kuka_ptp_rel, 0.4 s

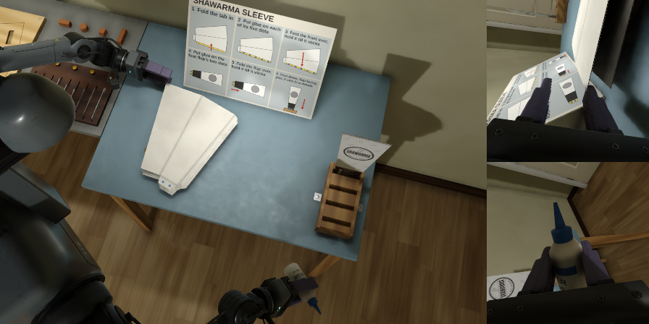R joints -2 74 -58 128 55 -56 -58, 410 -406 915, 78 -32 -54, -61 -14 -78, 39. L joints 16 57 -43 73 -19 47 122, 520 324 862, 53 -83 -19, -5 19 -98, 46. Torso joints 457. Base. Camera 226 -388 2091, 22 27 -94, 76 -65 0

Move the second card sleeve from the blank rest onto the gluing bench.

R: PTP_REL {A1 -0.05, A2 0.07, A3 -0.02, A4 0.03, A5 0.03, A6 0.02, A7 0.02}
R: GRIP(1.0)
L: PTP_REL {A1 -0.13, A2 0.02, A3 0.06, A4 0.04, A5 0.10, A6 0.09, A7 -0.04}
L: GRIP(6.4)
